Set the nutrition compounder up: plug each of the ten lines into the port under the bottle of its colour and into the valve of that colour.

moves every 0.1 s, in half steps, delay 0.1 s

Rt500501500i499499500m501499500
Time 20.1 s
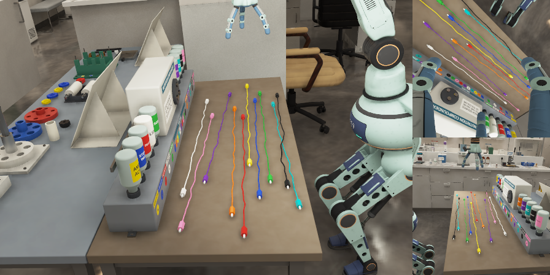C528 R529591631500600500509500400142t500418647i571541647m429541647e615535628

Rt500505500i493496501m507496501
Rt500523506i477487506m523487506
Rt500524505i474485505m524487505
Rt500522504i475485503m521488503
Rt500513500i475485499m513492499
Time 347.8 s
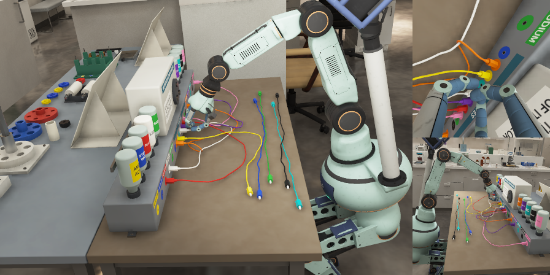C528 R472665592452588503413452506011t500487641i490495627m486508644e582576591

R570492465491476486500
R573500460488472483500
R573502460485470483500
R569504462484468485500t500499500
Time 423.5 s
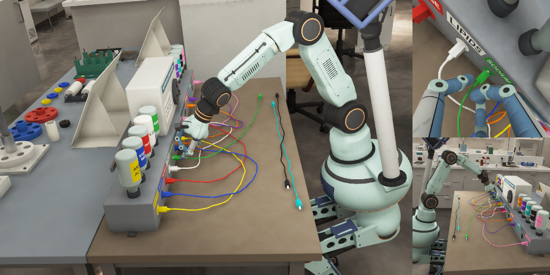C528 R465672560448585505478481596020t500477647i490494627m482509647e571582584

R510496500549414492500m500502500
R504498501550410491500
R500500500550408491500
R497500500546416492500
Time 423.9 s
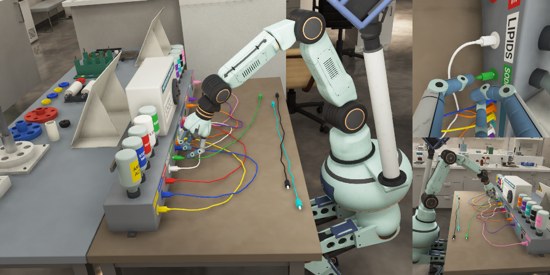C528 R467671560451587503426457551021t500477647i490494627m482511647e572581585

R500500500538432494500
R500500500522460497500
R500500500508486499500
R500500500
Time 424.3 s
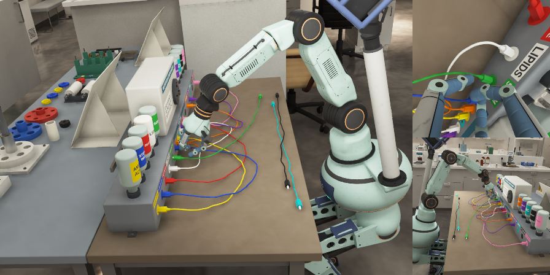C528 R467672560453588503412453507021t500477647i490494627m482511647e571581584

hold
Rt500509501i509505496m502498490
Rt500520501i526515482m502498467
R498502499500502500500t500519500m500499465
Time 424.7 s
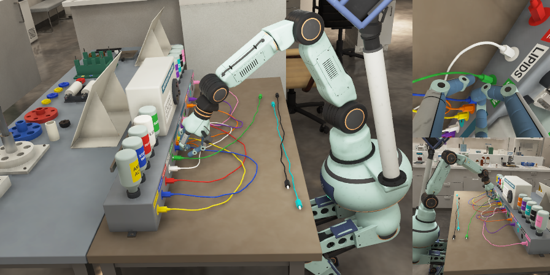C528 R467672560453588503412453507017t500479647i491495626m483510645e571581584

R497506498
R497508498t500504500m497502493
R498508499t500504499i503502499m498501496
R498508499t500503499
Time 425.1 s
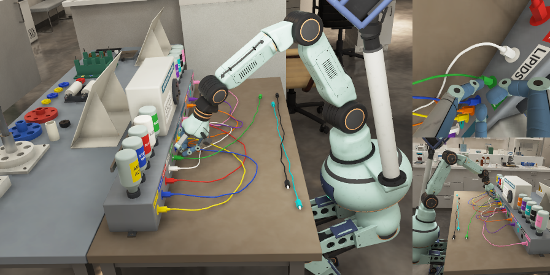C528 R466673559454588504412453508009t500497648i515509609m484509611e570582584

R498506499t500502499
hold
R497500500
R492500501
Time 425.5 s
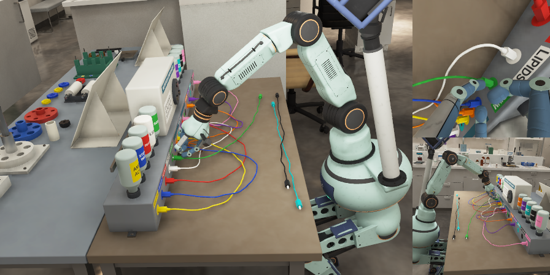C528 R466674559454588504412453508009t500500647i516510608m483509608e569582584

R490498503
R492498504
R490496503
R489496501t500503499
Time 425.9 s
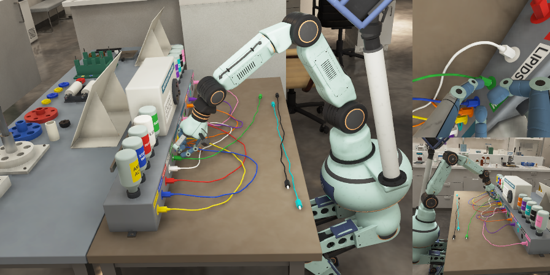C528 R465673560454589504412454508011t500498648i516510608m483509608e568583584

R486494502t500505498
R483492502t500507497
R480492503
R482496501
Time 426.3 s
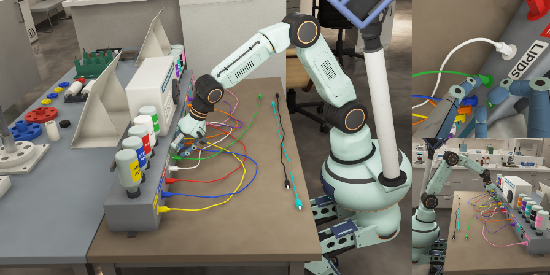C528 R463672560454589504411454508015t500491651i516510608m483509608e568583584

R482500501t500513494
R480502503t500514493
R482502501t500513493
R479504501t500514493
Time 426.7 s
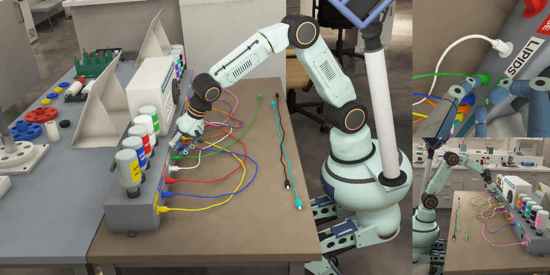C528 R462671560455589504411455508015t500491651i516510608m483509608e567584583

R480504500t500518491
Rt500521489
R482504501t500522488
R480502500t500523487
R479502501t500525486
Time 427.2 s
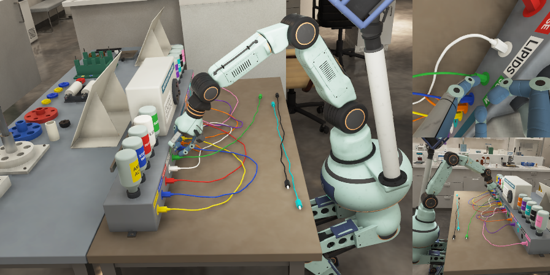C528 R462671560455589504411455508016t500489651i516510608m483509608e566584583

Rt500526485
R479506501t500528484
R482508501t500529483
R501514498t500530482
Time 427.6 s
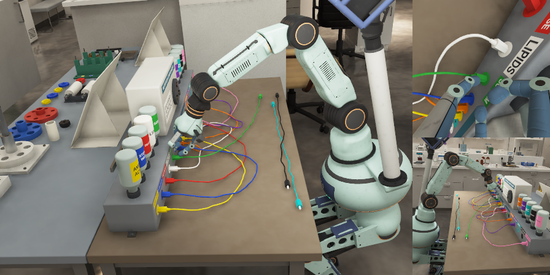C528 R462671560456590504411456508016t500490651i516510608m483509608e566584583

R520514497t500530481
R520498497t500527482
R511480499t500516488
R506486499t500492506
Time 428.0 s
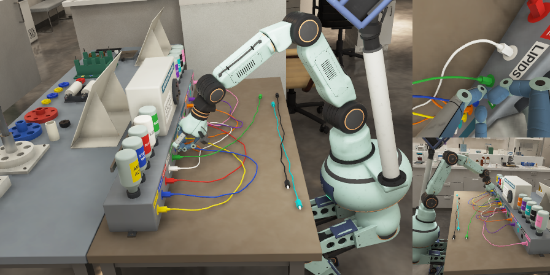C528 R465671560454589504412454508022t500519633i516510608m483509608e569582584

Rt500483512
Rt500484511
Rt500490506
R502500501t500502497i491494503m509495503
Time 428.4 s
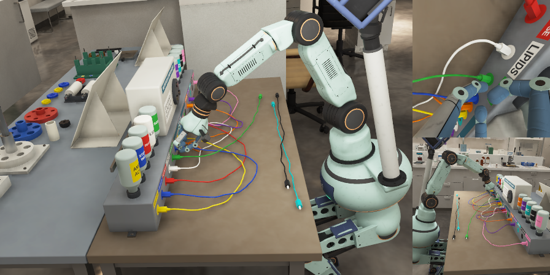C528 R466670560454588504412453508011t500503645i516510608m483509608e570582584

Rt500494500
Rt500482504i491494503m510495503
Rt500483504i490495502m510495502
Rt500483502i490495501m509495502
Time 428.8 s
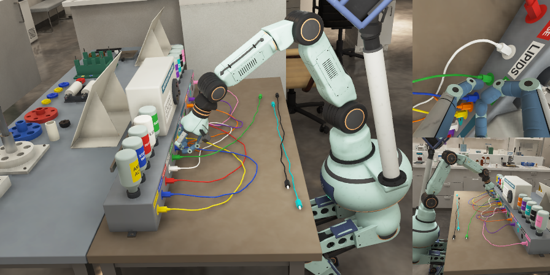C528 R466670560454588504412453508002t500492647i508504613m492504612e570582584

Rt500491500i489495501m508496503
Rt500497498i489496501m507498504
Rt500502497i488497501m507500504
Rt500504497i488497500m506501505
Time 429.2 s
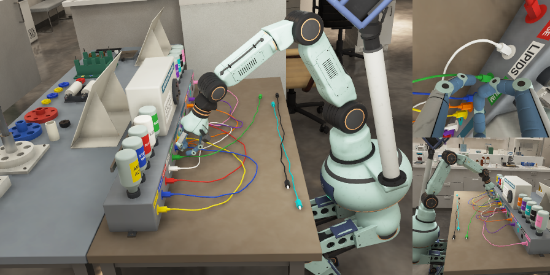C528 R466670560454588504412453508006t500481647i506500622m492501621e570582584

Rt500504496i488497500m504502505
Rt500504496i488496500m503502506
Ri488496499m502503506
Ri488496496m502503506
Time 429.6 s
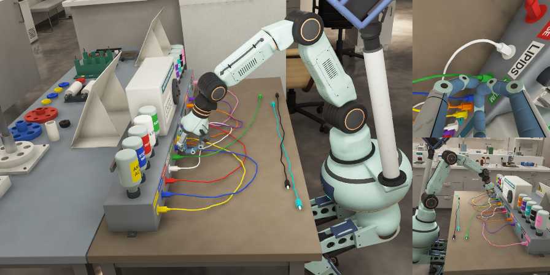C528 R466670560454588504412453508001t500486642i502499631m491501631e570582584

R500498500t500502499i489496494m501504506
R504484501500500503500m500503506
R510470503498500506500t500501500m498502505
R518466519496506505500m496502506
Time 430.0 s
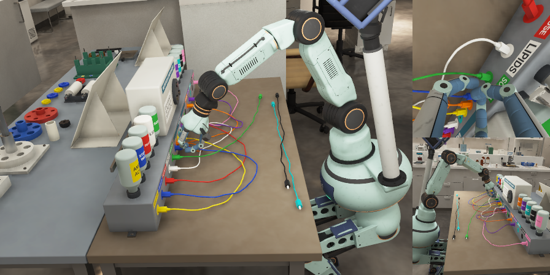C528 R466668560452588504413452508008t500487641i491495628m489506641e571581585

R522472540496514505500m495503505
R525480559496520502500
R525488572496526502500
R524496584497532500500
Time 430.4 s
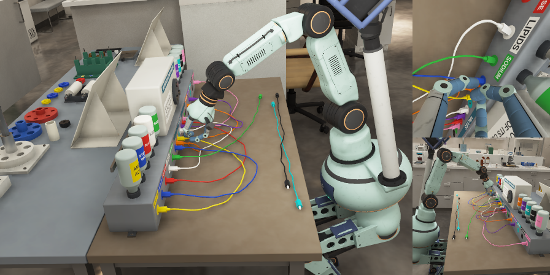C528 R471662570450586506416450519013t500487642i490494627m484509646e579577588

R525498589496536499500
R526502588494536501500
R526502585495536504500t500499501
R524502581496536502500
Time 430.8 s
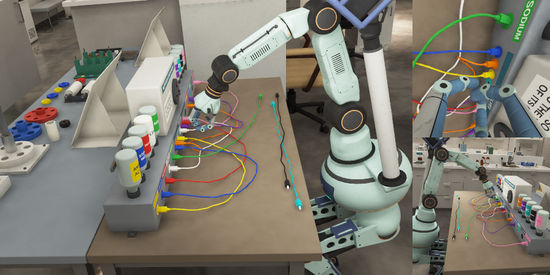C528 R477662589452586516424450542013t500487642i490494627m483510646e585575590

R524502577496536502500t500499501
R525504572495536504500t500499501
R525502572494538505500
R526502571495538504500
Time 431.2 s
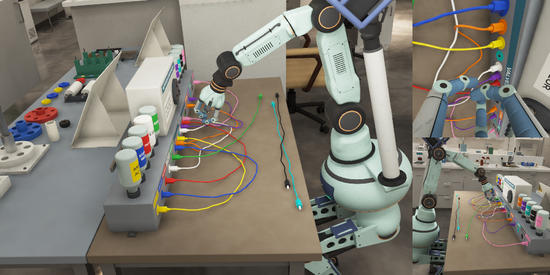C528 R483663605455586524440451563014t500486643i490494627m483510646e590574591

R526502568496536505500t500499501
R527502566496536505500
R530502566495536506500t500498501
R530502563497536508500t500498501
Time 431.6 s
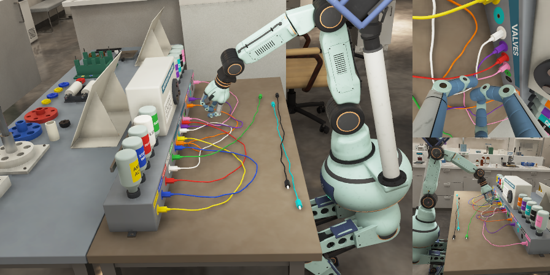C528 R489663620460586532461452579014t500485644i490494627m483510646e592574591

R531502564497536508500t500498501
R531502562495536506500t500498501
R532502560495536506500t500498502
R534502561497536508500
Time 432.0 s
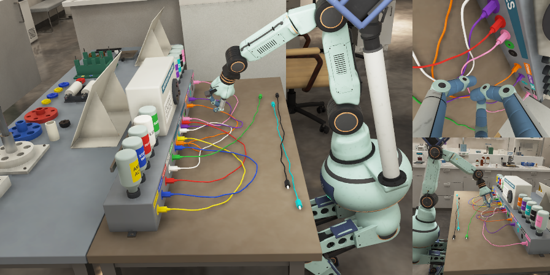C528 R496664634465585539487454588016t500482645i490494627m483510646e594573590

R534502561498536509500
R535502560498536509500
R536502558498536509500
R535502557498534509500
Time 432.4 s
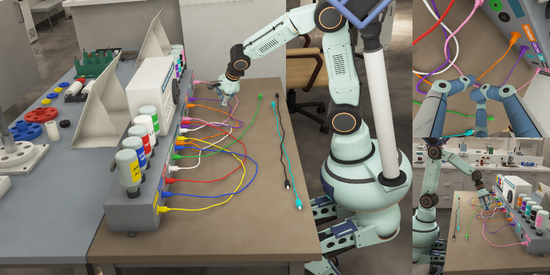C528 R504664647471584546514456589017t500481647i490494627m483510646e594573589

R536502558498536509500
R539502558498536509500
R541502559498536509500
R542502560498536509500
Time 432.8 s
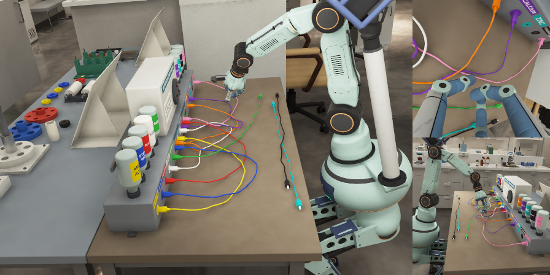C528 R512665660478583552540459582017t500481647i490494627m483510646e593573589

R542502557501534508500
R543502558501536508500
R546502558501536508500
R548502559501536508500
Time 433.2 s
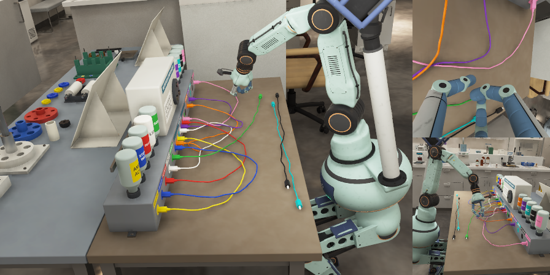C528 R521665671485582555560463571017t500481647i490494627m483510646e591574590

R549502561503536510500
R553502563503536510500
R554504564503536510500
R556506565502536507500
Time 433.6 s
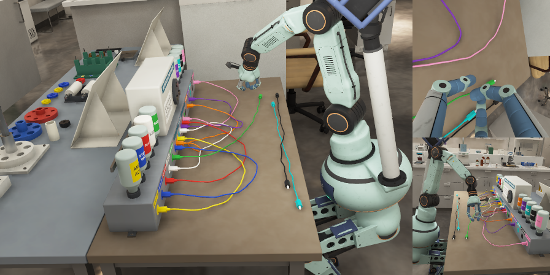C528 R532666684495581559579468552017t500481647i490494627m483510646e588575592

R555510567502534507500
R551518559502530504500
R540524546499524502500
R524534531497514498500
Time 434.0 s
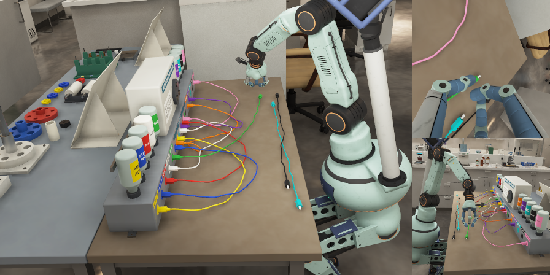C528 R545669699507580559592472528017t500481647i490494627m483510646e583576598

R512540514495506496500
R502526504497502498500
R500508500
hold
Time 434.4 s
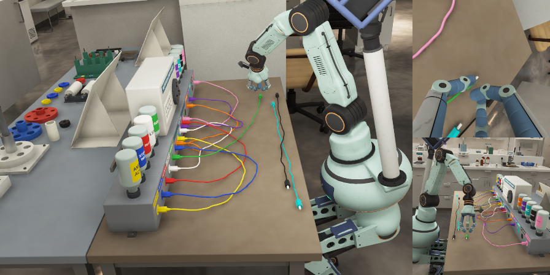C528 R547675702511582556593471524017t500481647i490494627m483510646e579578604

hold
R501492508502502501500
R504486521
R506488535
R509496544500498500500
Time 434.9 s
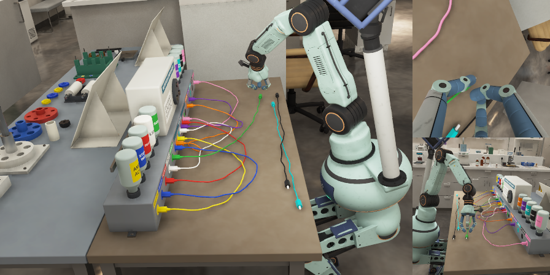C528 R548673704511582557593472523017t500481647i490494627m483510646e579578605

R507506543500498497500
R506514532
R504510518
R501504506500500500500
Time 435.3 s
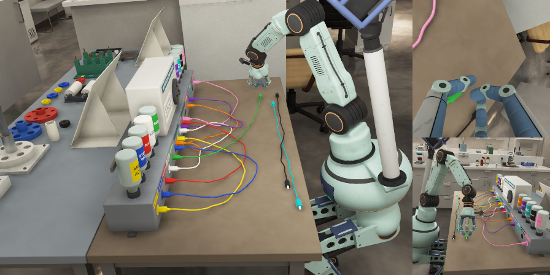C528 R549674713511582556593471524017t500481647i490494627m483510646e577580611

hold
hold
R500492490
R502486481502500501500
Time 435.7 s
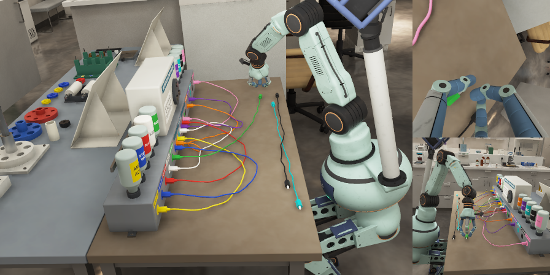C528 R549675713511582556592471524017t500481647i490494627m483510646e577580611

R502488468503500502500
R502498458500502503500
R502508461
R502512471498500499500
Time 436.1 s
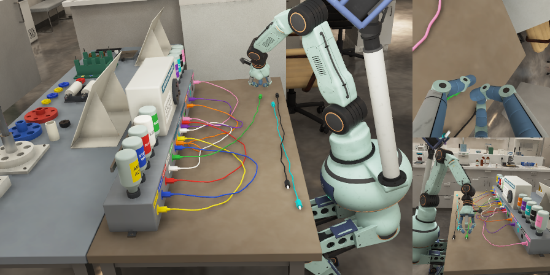C528 R550673707510581557593472523017t500481647i490494627m483510646e579578606

R499510484497498498500
R501504496
hold
hold
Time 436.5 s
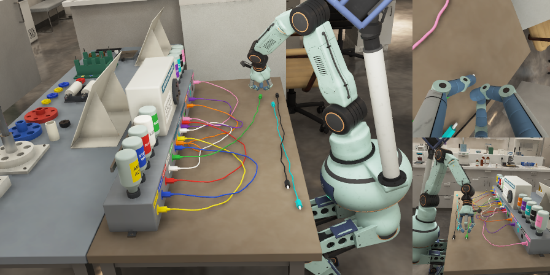C528 R550675703511582556593471524017t500481647i490494627m483510646e580578604

R495500486
R491502476500498500500
R489500469500496500500
R491500473500496500500
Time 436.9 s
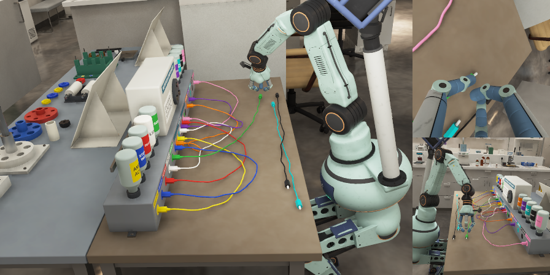C528 R549675700510582556593471525017t500481647i490494627m483510646e581577603

R495500484
R496500495
hold
hold
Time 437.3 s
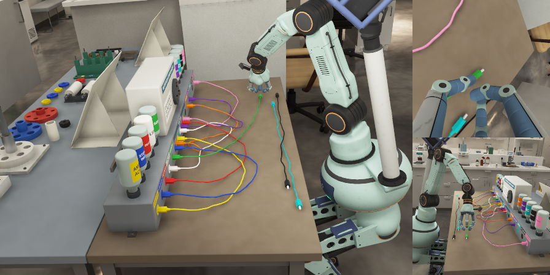C528 R548675697509582557592471526017t500481647i490494627m483510646e582577600

R503508512500502500500
R505518524500504500500
R503528522499504502500
R502534514500504500500
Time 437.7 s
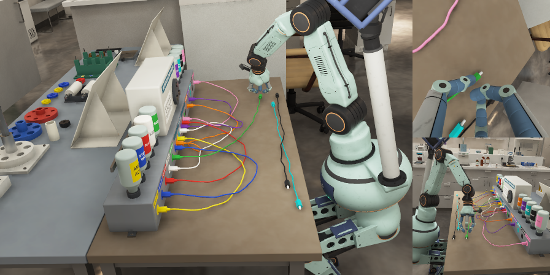C528 R548678700510582556593471525017t500481647i490494627m483510646e580578603

R501530506
R499520502
R501510498
hold
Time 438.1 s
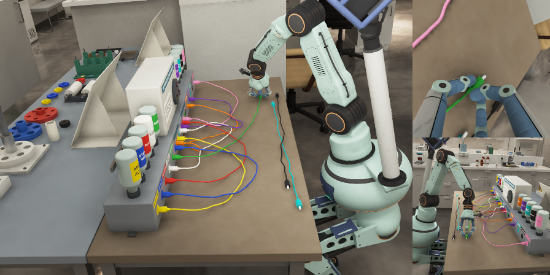C528 R548683701511582556593471523017t500481647i490494627m483510646e577579607

hold
hold
Rt500511500m511493499
hold
hold
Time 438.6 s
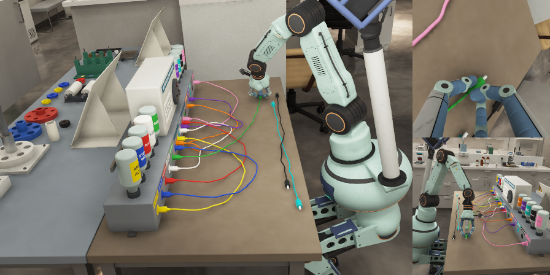C528 R548683701511582556593471523011t500486648i490494627m487507647e577579607

Rt500510497m512492496
Rt500514495m515488493
Rt500517492
Rt500518490
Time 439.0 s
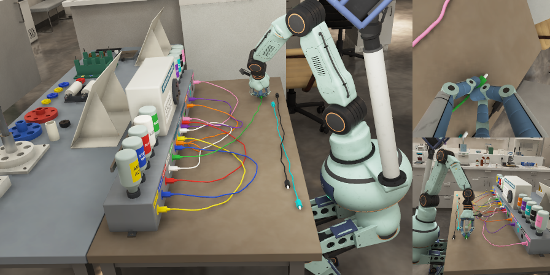C528 R548683701511582556593471523007t500489649i490494627m492509649e577579607

Rt500518489
Rt500515489
hold
hold
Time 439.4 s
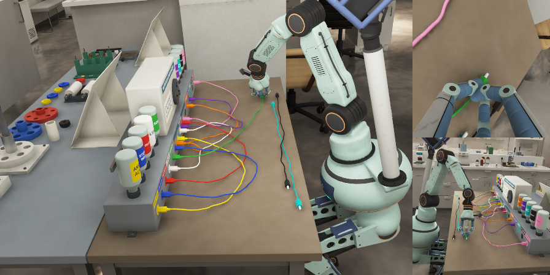C528 R548683701511582556593471523005t500494646i489495627m494512649e577579607

hold
R500488500502500504500
R500474500504500505500
R495462496505496504500
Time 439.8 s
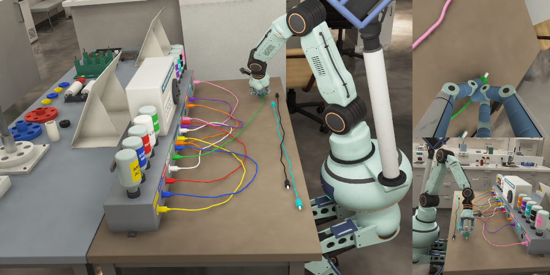C528 R548681701510582557593473523005t500494645i489495627m494512649e578579606

R489458491505492504500
R475462476502486504500
R461466462498480503500
R448474450494472501500
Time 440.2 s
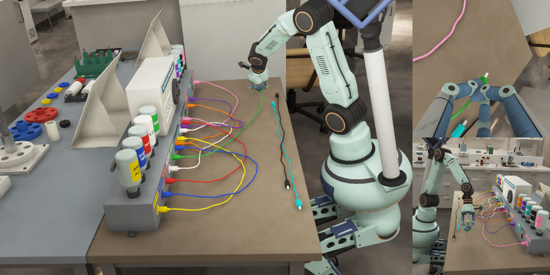C528 R544673697503581559592475530005t500494645i489495627m494512649e582577600

R443484446493468500500
R443490446490466500500
R445494447488466499500
R445496450490466500500
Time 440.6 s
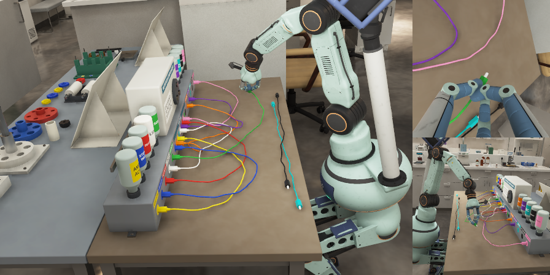C528 R532670686490584553582477552005t500494645i489495627m494512649e586575594

R447496451490466500500
R448496453492464501500
R450498454492464501500
R451500452492464501500
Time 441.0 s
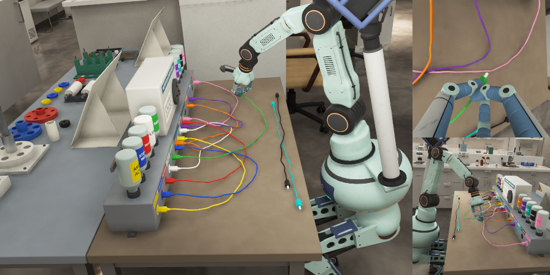C528 R520669675477587544565481573005t500494645i489495627m494512649e588575593

R450500454493464502500
R450498454495464504500
R448500453495464504500
R447502454495464504500
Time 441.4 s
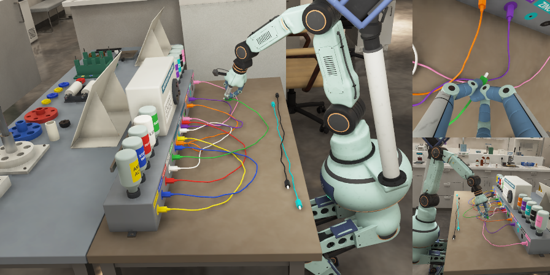C528 R508669664466588532544485589005t500494645i489495627m494513649e587575592

R445502453495464506500
R442500453497464508500
R441500452497466508500
R437504451497466508500
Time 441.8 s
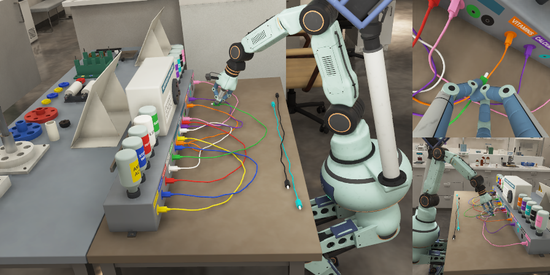C528 R497669655456588521522488597005t500494645i489495627m494513649e585575594

R434508455498468509500
R437512464500472507500
R440516477499478504500
R447518490498486503500
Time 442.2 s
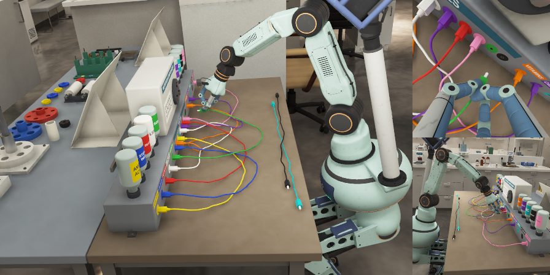C528 R482671645448585508498490599005t500494645i489495627m494513649e579577597

R458518498499492502500
R476512502499496502500
hold
hold
